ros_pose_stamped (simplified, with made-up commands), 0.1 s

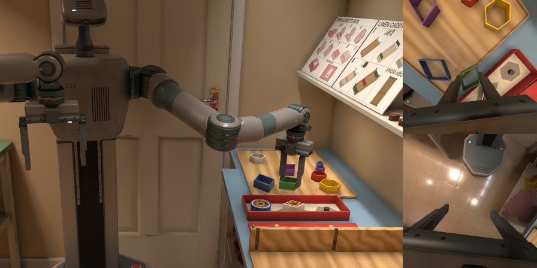R 510 -114 274, 0 0 -100, 0 100 0, 128. L 371 706 72, -1 1 -100, 80 61 0, 53. Base. Camera 1619 -95 694, -90 32 -30, 32 95 4
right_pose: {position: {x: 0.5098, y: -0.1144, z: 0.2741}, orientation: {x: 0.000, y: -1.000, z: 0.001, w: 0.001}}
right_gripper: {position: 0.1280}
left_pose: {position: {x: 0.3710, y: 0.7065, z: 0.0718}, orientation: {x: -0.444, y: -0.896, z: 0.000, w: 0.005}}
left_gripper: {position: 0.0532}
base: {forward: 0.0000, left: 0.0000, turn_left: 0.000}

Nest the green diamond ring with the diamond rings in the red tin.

right_pose: {position: {x: 0.5098, y: -0.1142, z: 0.2741}, orientation: {x: 0.000, y: -1.000, z: 0.000, w: 0.001}}
left_pose: {position: {x: 0.4344, y: 0.6805, z: 0.0704}, orientation: {x: -0.524, y: -0.852, z: 0.001, w: 0.001}}
left_gripper: {position: 0.0472}
